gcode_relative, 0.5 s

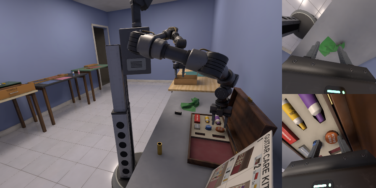R 535 -262 59, -1 1 -100, 83 -56 -1, 54. L 400 280 252, 0 0 -100, 97 26 0, 59. Base. Camera 125 -1067 546, -7 95 -32, 100 5 -6

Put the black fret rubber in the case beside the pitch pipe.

T1 G91 G1 X-72.5 Y97.5 Z18.2 A-0.2 B-0.3 C-31.1 S44.1
